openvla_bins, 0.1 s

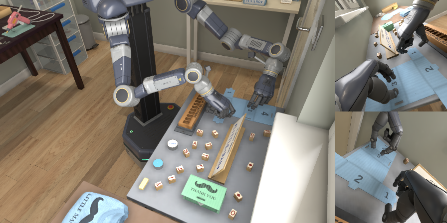R 222 18 1072, 6 72 69, 91 24 -33, 30, tips 16 16 107, 16 78 107, 6 43 74, -10 40 64, -21 39 59. L 369 -37 1090, -20 69 69, 34 -61 71, 22, tips 15 -28 124, 24 -65 125, 6 -65 125, -10 -40 66, -22 -39 59. Base. Camera 779, -6 -72 -69

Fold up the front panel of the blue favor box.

132 122 134 127 130 126 81 128 128 128 128 128 128 128 128 128 128 128 128 128 128 128 128 128 128 128 128 128 60 128 128 128 128 128 128 128 128 128 128 128 128 128 128 128 128 128 128
